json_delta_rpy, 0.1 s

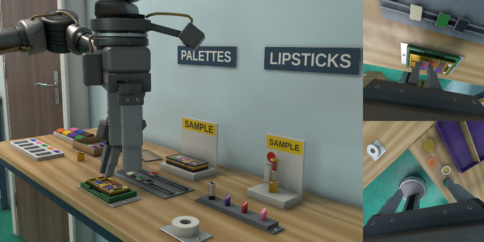R 480 -324 1083, 0 0 -100, 0 -100 0, 110. L 511 189 893, -29 -13 -95, 40 -92 0, 19. Camera 409 -807 1207, 28 94 -19, 96 -29 0

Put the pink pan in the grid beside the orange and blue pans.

{"left": {"position": {"x": 0.1, "y": 0.1, "z": -1.5}, "grip": 0.14}}
